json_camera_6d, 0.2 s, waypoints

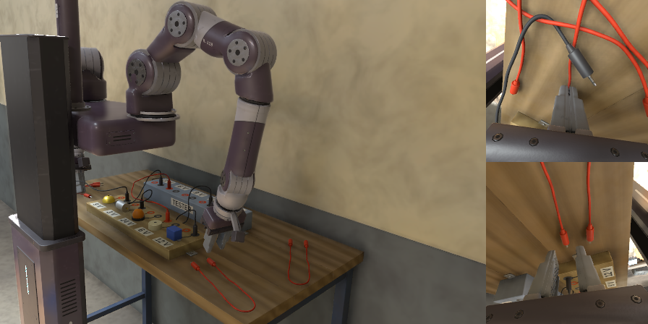R -73 209 1041, -27 76 59, -84 11 -53, 27. L -613 104 1546, 21 97 -12, 42 2 91, 0. Base. Camera 1348, 5 -97 -25
{"right": {"position": [-0.073, 0.209, 1.041], "rotation": [0.470, 0.639, -0.609, -0.839, 0.111, -0.532], "gripper": 0.027}, "left": {"position": [-0.613, 0.104, 1.546], "rotation": [-0.881, 0.240, 0.407, 0.424, 0.022, 0.906], "gripper": 0.000}, "base": [0.000, 0.000, 0.000]}

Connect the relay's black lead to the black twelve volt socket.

{"right": {"position": [-0.074, 0.219, 1.047], "rotation": [0.440, 0.706, -0.555, -0.840, 0.103, -0.533], "gripper": 0.020}, "left": {"position": [-0.613, 0.105, 1.546], "rotation": [-0.881, 0.240, 0.407, 0.424, 0.022, 0.905], "gripper": 0.021}, "base": [0.000, 0.000, 0.000]}
